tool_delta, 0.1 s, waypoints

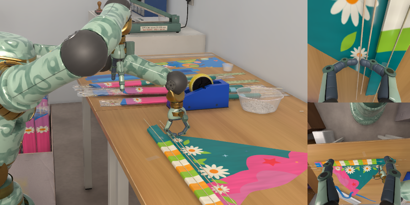R -81 317 1084, 0 100 0, -29 0 96, 83, tips 0 -50 96, 0 49 97. L 85 540 1274, 7 100 2, -95 7 -31, 3, tips 0 7 85, 0 -7 85. Camera 1271, 1 32 95, 100 -3 0

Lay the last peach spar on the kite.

R500501499500500500500 L499499493500500500537t500522500i500478500
